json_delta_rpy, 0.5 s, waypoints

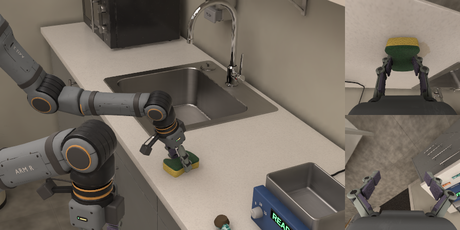R 642 -217 1140, 0 0 -100, 0 100 0, 106. L 563 427 934, 18 32 -93, -86 52 1, 46. Camera 991 -800 1772, -31 83 -46, 94 35 0

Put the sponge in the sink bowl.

{"right": {"position": {"x": -1.2, "y": 0.5, "z": 0.9}}, "left": {"position": {"x": -61.2, "y": 36.0, "z": -2.5}, "rotation": {"roll": -0.3, "pitch": -0.4, "yaw": -0.2}, "grip": 0.41}}
